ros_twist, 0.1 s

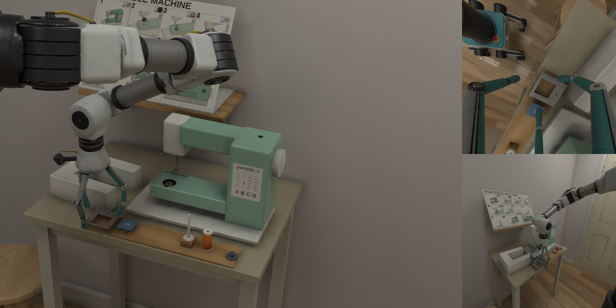R 400 -209 852, 4 -2 -100, 91 -40 4, 94, tips 0 -54 200, 46 27 200, -46 26 200. Base. Camera -945 -428 1757, 88 -8 -47, -6 -100 6

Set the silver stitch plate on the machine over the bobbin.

twist: {linear: {x: 0.000, y: 0.000, z: 0.000}, angular: {x: 0.00, y: 0.00, z: 0.00}}
gripper: {position: 0.086}
thumb: {thumb_x: 0.000, thumb_y: 0.033, thumb_z: -0.002}
index: {index_x: -0.041, index_y: -0.026, index_z: -0.002}
middle: {middle_x: 0.041, middle_y: -0.026, middle_z: -0.002}
cmd_vel: {linear: {x: 0.000, y: 0.000}, angular: {z: 0.00}}
